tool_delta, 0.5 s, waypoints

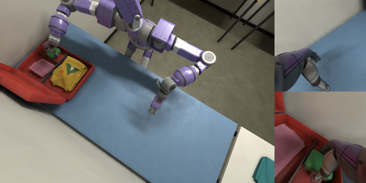R -625 1061 690, -3 100 -6, -87 0 50, 80, tips 15 -1 125, 21 95 126, 4 94 126, -13 95 121. L 187 971 235, 0 100 1, 48 -1 88, 84, tips 15 3 124, 21 -97 126, 4 -96 125, -13 -97 122. Base. Camera 1899, 7 94 32, 100 -8 0

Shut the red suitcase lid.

R503500453500499499501t500500500i501499500m500500500r500500500 L501500500500499500501t500501500i500500500m500499500r500500500 B500500500
